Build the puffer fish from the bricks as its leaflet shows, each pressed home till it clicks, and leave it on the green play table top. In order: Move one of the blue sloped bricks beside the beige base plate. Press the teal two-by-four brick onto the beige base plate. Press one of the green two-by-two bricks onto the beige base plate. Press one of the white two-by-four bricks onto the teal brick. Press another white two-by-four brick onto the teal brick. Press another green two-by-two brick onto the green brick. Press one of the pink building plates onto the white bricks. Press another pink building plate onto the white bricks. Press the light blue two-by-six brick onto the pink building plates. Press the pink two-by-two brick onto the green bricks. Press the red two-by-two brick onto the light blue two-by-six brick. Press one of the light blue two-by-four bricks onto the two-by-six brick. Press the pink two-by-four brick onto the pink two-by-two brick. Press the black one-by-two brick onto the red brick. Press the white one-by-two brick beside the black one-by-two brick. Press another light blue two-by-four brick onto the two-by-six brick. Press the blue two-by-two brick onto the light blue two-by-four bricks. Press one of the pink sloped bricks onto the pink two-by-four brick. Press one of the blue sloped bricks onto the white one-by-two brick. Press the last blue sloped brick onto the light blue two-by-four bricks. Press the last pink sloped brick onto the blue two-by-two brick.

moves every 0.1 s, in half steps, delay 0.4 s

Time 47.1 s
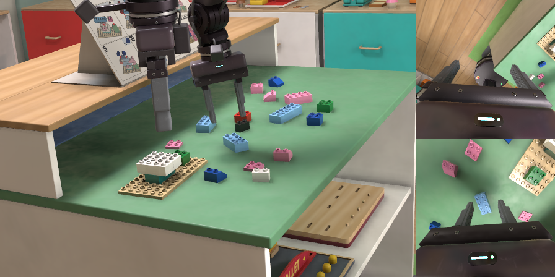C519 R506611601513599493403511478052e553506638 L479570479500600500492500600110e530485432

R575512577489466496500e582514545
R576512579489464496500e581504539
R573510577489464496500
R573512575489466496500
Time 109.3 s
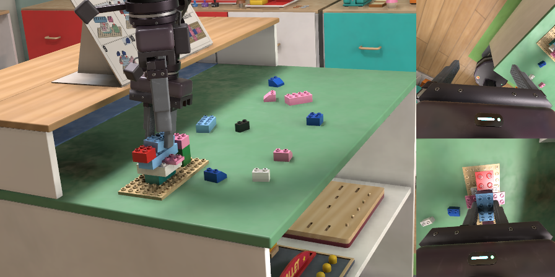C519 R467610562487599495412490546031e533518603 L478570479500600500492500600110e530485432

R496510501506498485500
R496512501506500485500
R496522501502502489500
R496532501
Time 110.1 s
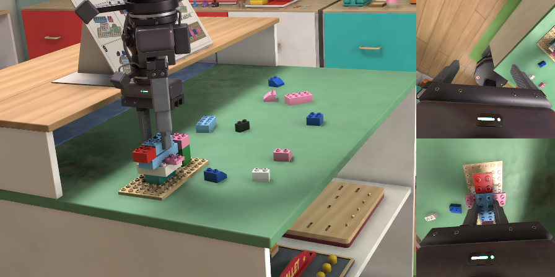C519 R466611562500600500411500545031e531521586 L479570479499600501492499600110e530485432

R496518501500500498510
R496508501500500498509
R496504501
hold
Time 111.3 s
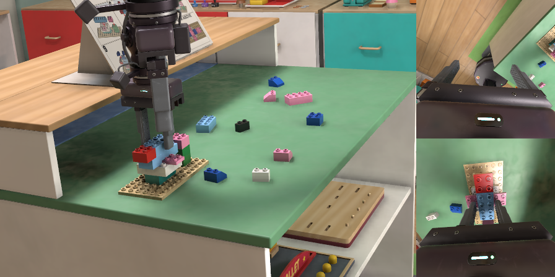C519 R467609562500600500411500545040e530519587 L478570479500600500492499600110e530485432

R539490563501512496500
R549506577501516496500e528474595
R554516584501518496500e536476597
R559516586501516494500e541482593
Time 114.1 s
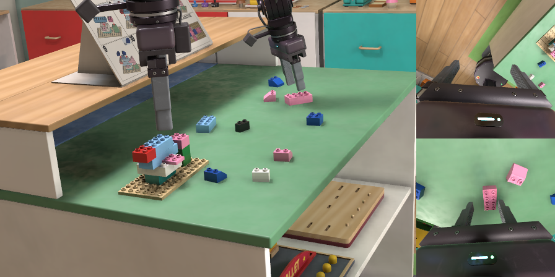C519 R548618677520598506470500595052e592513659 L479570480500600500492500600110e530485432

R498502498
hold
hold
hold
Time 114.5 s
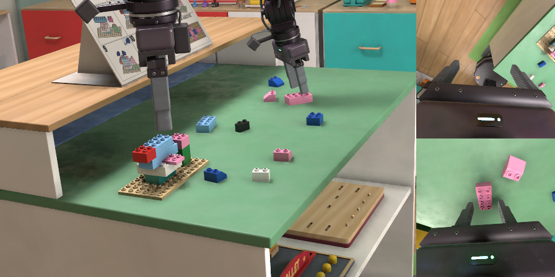C519 R548620678520598506471500596052e592514659 L479570480500600500492500600110e530485432

hold
R498500498
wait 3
R498522500
R498538498
R496532499
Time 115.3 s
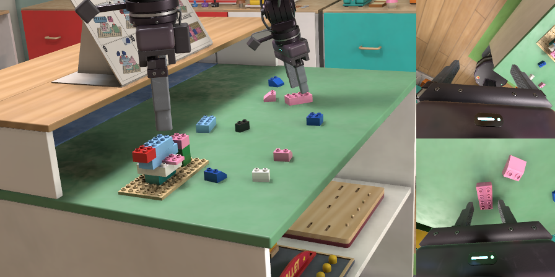C519 R548620678520598506471500596052e592514659 L479570480500600500492500600110e530485432

R496520501
R498512500
hold
hold
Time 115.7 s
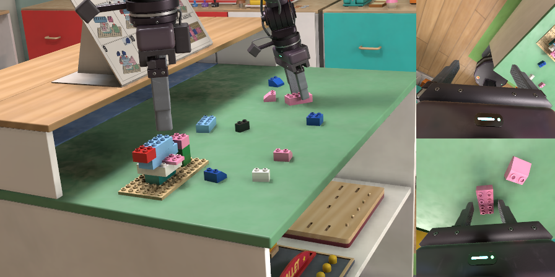C519 R548625678520598506471500596052e590516658 L479570480500600500492500600110e530485432

R496502499500500500460
R498502498500500500460
R498502500500500500460
hold
R498502500500500500460
hold
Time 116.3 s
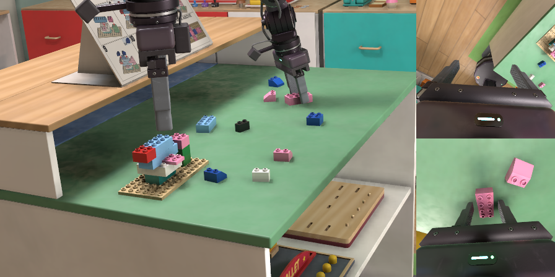C519 R548627678520598506471500596052e590516658 L479570480500600500492500600110e530485432

R496500499
R496492499
R493482495
R487474484500496500500
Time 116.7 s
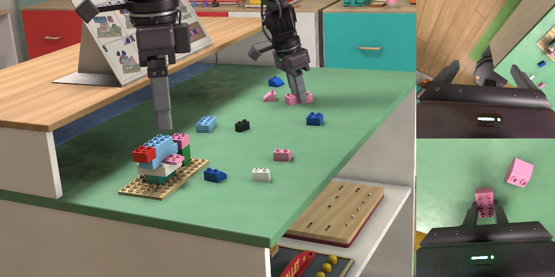C519 R549627678520598506471500596031e590516658 L479570480500600500492500600110e530485432

R476468467500492500500
R459468448498488502500
R446474432498484502500
R438480421498482502500
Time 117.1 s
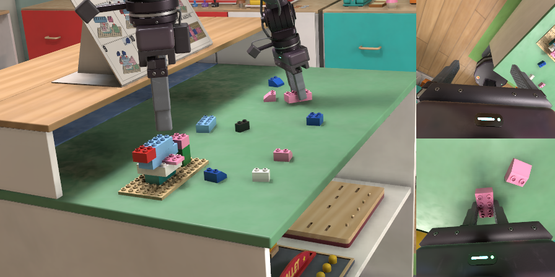C519 R548623677519598506470500595030e591515659 L479570480500600500492500600110e530485432

R436486415499482504500
R435488413499480504500
R435486413499480504500
R433486414499482504500
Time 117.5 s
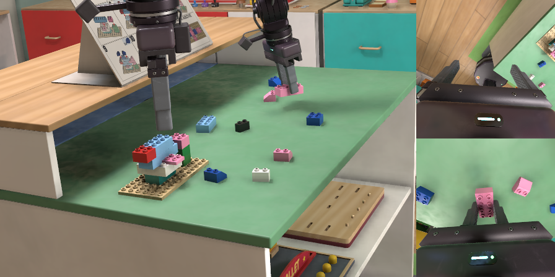C519 R538617665517598507460500592030e587513658 L479570480500600500492500600110e530485432

R436486415499480504500e449490476
R435488413501480504500e447486472
R433486414501480504500e444488467
R435486413499480504500e448488466
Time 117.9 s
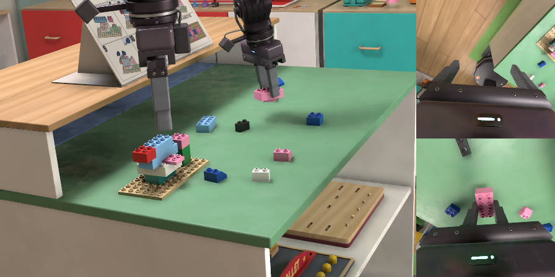C519 R524613645512599509447499585030e575512654 L479570480500600500492500600110e530485432

R436488415499480504500e444478456
R436488415501480504500e443474448
R434486416501480504500e444484442
R434486416501480504500
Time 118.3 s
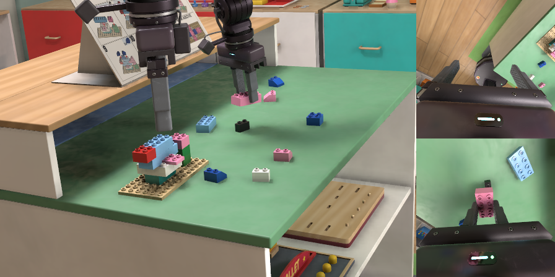C519 R510609626508599511434497575030e561510645 L478570480500600500492500600110e530485432

R436488415501480504500
R436488415503482504500
R436488417503482504500e457478420
R441496424501482504500e465476423
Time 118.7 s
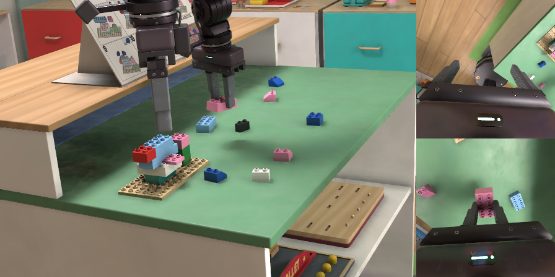C519 R495605606503599512423495564030e547507631 L478570479500600500492500600110e530485432

R449504435501484504500
R464518455500488502500
R475528474500492502500
R486528490
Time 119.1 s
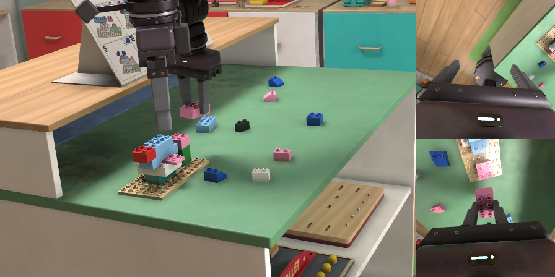C519 R482602587499599514415492552030e536505613 L478570479500600500492500600110e530485432

R494522499
R496514501
R498506500
hold
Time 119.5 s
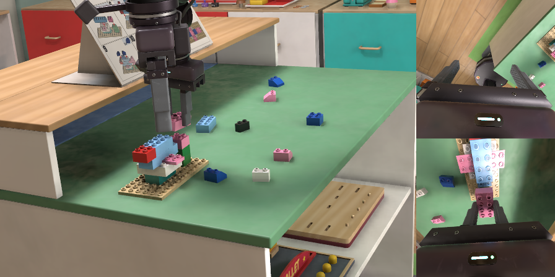C519 R475606578496599514411490545030e533508604 L478570479500600500492500600110e530485432

hold
hold
hold
R496504503
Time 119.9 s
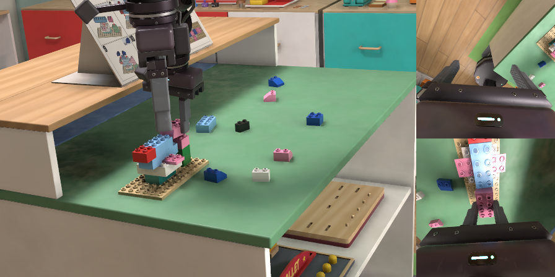C519 R475608578496599514411490545030e533509604 L478570479500600500492500600110e530485432

R497506505
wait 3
R498508500
R498512500
R498512498
R495506497
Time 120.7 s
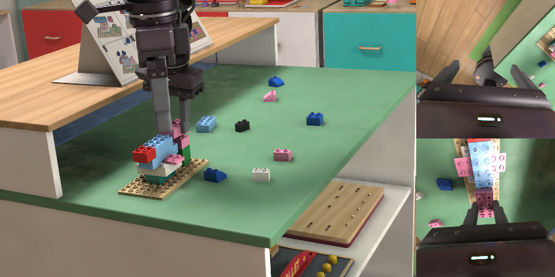C519 R475608578496599514411490545030e533509604 L478570479500600500492500600110e530485432

R492504501502500498500
R493504505501500494500
R494508503503500491500
R494508501504500489500
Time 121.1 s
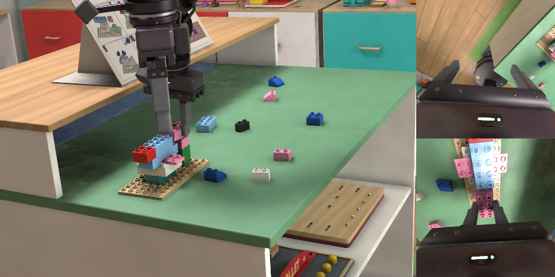C519 R475609578496599514411490545030e533510603 L478570479500600500492500600110e530485432

R496508501506500485500
R496512503506500485500
R496520501502500489500
R496528501
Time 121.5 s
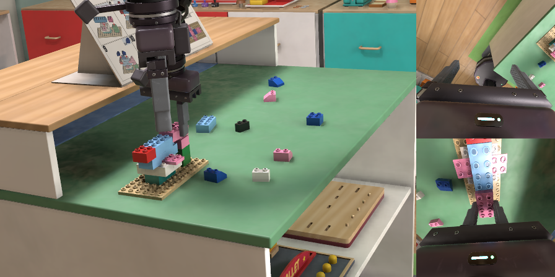C519 R474610578502599516411494545030e531512597 L478570479500600500492500600110e530485432

R496528503
hold
hold
R496514501500500500510
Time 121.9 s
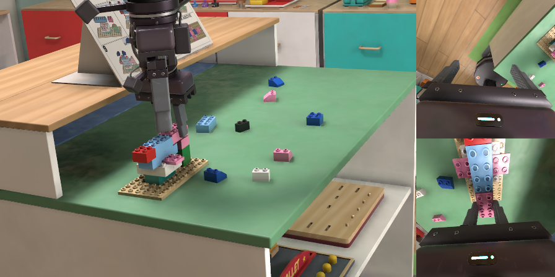C519 R474611578509598519411500545030e530517587 L479570479499600501492499600110e530485432

R496506501500500500509
R496504501
hold
hold
R496506503
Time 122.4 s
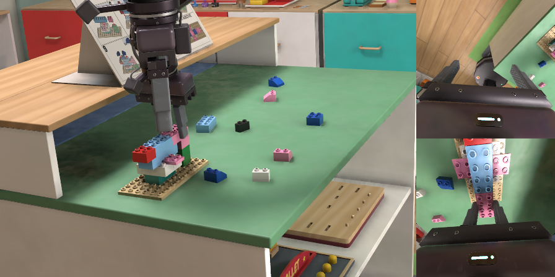C519 R474611578509598519411500545030e530516588 L479570479500600500492500600110e530485432

hold
R496502503
R496494503
R494482503
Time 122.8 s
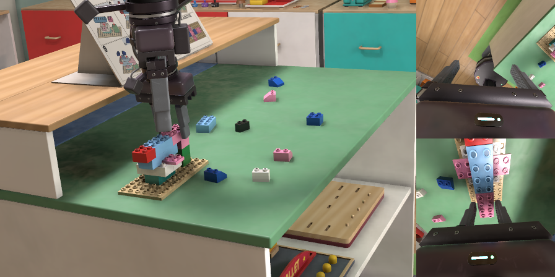C519 R474611578509598519411500545039e530516588 L479570479500600500492499600110e530485432

R497466505500498498500
R501456508498494498512
R507460521495488497500
R518474538491480493500
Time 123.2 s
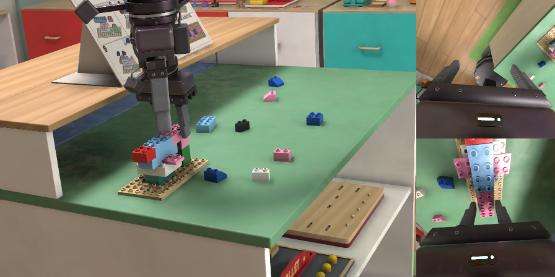C519 R474609578509598519411500545039e530514589 L478570479500600500492500600110e530485432

R531498554487468492500e526460595
R542518568483458493500e533468606
R547530575481454493500e542480607
R549534577479452493500e546486598
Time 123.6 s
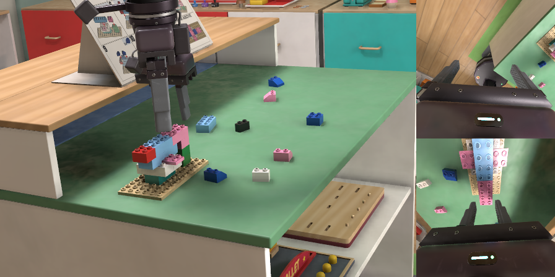C519 R476600581509598517408502538039e532507598 L479570479500600501492499600110e530485432

R551536577479450493500e552500595
R549534575479450495500e558510592
R547536577480450499500e561522585
R547536577478450500500e563524579
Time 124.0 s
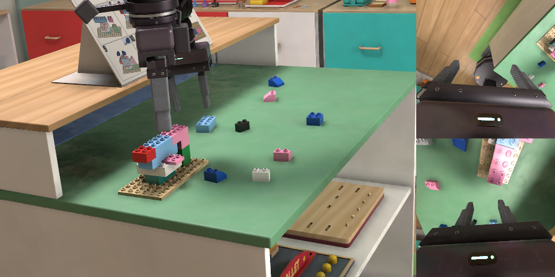C519 R486603596510599507401510506051e540503619 L478570479500600500492500600110e530485432

R547534577480452501500e564522567
R544536572482456503500e560524555
R535536555484464503500e547520541
R525534541488474502500e533514527
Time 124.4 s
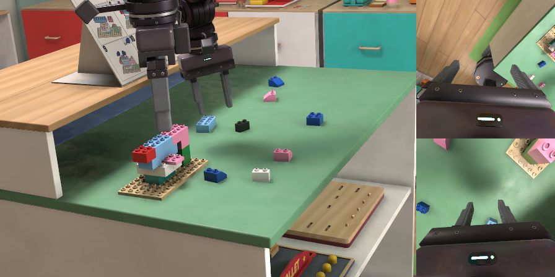C519 R498610613512599495407510466051e551508637 L479570479500600500492499600110e530485432

R514528524494486501500
R504518510498494500500
R499512504
hold
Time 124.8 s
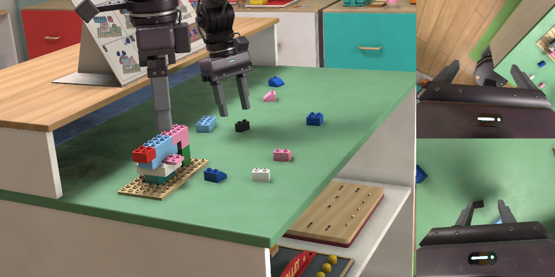C519 R507618627513598486422501438051e560513645 L479570480500600500492500600110e530485432

hold
R498502500
R498506500
R502520502500496500500
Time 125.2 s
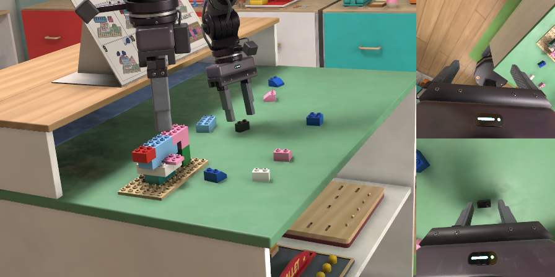C519 R509621629514598484425500434051e560514645 L478570480500600500492500600110e530485432

R505534503500494500500e510520509
R503532504e510520509
R500524502e511510506
hold
hold
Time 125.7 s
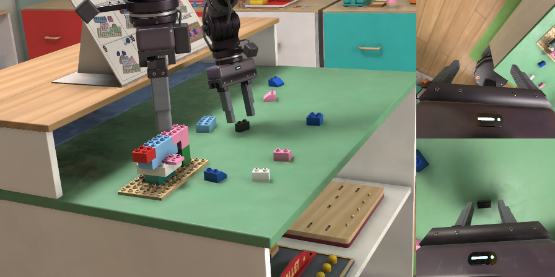C519 R509623629514598485426500433051e560516645 L479570480500600500492500600110e530485432

R498504500500500498460
R498504502500500498460
R498504500500500500460
hold
